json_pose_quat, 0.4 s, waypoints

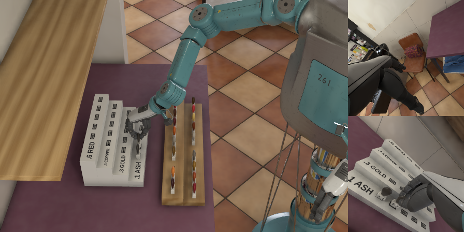R 448 -504 88, 5 -5 -100, 64 -76 7, 5, tips 15 37 124, 23 56 125, 6 57 124. L 373 170 270, 0 0 -100, -100 0 0, 96, tips 15 12 123, 21 -106 124, 4 -106 125. Base. Camera 1169 433 1247, -51 -54 -67, -72 69 0
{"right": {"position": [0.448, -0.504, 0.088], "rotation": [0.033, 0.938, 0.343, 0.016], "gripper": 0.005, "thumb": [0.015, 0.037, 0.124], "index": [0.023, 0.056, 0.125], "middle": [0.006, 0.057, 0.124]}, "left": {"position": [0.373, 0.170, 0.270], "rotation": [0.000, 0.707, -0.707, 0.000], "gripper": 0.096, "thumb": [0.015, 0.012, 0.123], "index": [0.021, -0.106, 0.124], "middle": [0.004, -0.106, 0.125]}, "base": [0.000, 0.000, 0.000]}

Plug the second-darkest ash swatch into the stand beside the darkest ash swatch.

{"right": {"position": [0.444, -0.503, 0.070], "rotation": [0.033, 0.938, 0.344, 0.022], "gripper": 0.000, "thumb": [0.017, 0.056, 0.117], "index": [0.021, 0.045, 0.121], "middle": [0.005, 0.050, 0.121]}, "left": {"position": [0.373, 0.169, 0.269]}}
